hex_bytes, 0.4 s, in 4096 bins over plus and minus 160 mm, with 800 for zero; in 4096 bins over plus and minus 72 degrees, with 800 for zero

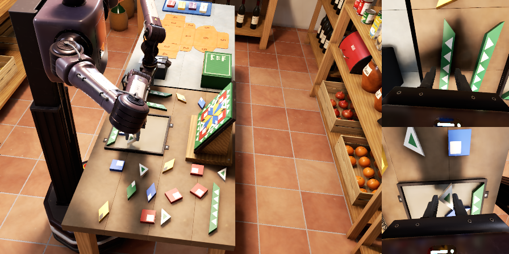R -163 1012 1031, 0 100 0, -100 0 6, 33. L -124 1030 1407, 0 100 0, -20 0 -98, 43. Base. Camera 1073, 5 67 74, 100 -7 0

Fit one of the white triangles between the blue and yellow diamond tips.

40FA6C86D801809820C107FD7F28047FD8038009BE800800800
